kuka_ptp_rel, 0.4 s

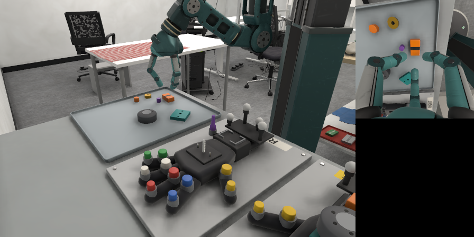R joints -29 -10 133 -14 -86 -161, 335 112 71, -1 0 -100, -99 -11 0, 38, tips 0 -27 152, 24 14 152, -24 14 153. Torso joints 717. Base. Camera 211 845 332, 12 -88 -47, -99 -12 -3

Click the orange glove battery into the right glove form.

PTP_REL {A1 1.35, A2 -0.31, A3 -1.21, A4 0.51, A5 1.57, A6 -0.51}
